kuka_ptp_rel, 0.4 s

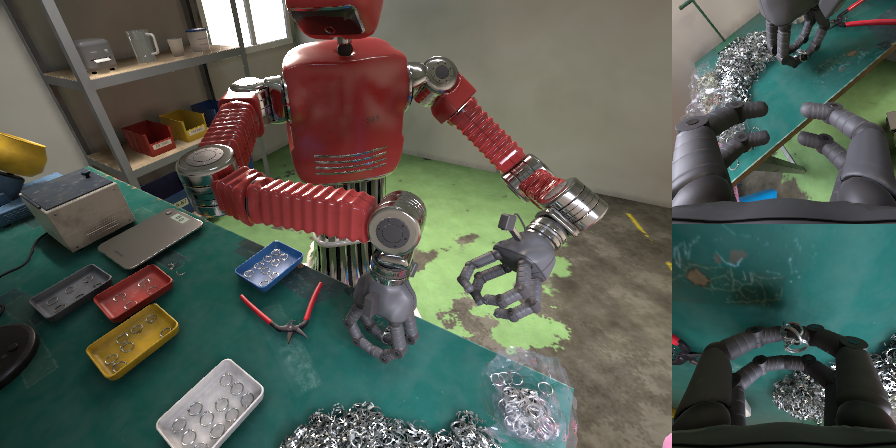R joints 100 15 -88 75 -106 93 -163, 657 -74 707, 13 -16 -98, 74 67 -1, 0, tips 18 -5 131, 18 8 131, -18 5 130, -18 -5 130. L joints 54 36 -30 97 -94 64 -153, 647 107 756, 32 -80 -50, -92 -14 -37, 31, tips 19 24 130, 18 -24 131, -18 -24 131, -18 24 131. Torso joints 212. Camera 979 -168 1207, -81 10 -58, 17 98 -6

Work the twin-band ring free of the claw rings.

R: PTP_REL {A1 1.91, A2 0.23, A3 -5.09, A4 7.71, A5 -9.72, A6 -3.02, A7 -1.11}
